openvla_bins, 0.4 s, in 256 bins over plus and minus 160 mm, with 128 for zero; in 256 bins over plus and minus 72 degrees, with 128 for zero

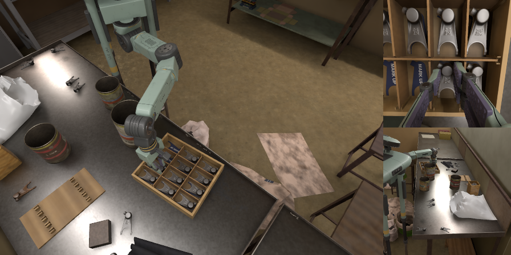R -127 151 870, 13 63 77, -54 69 -48, 23. Base. Camera 840, -1 -57 -82

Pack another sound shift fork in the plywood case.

128 128 128 128 128 128 42 128 128 128
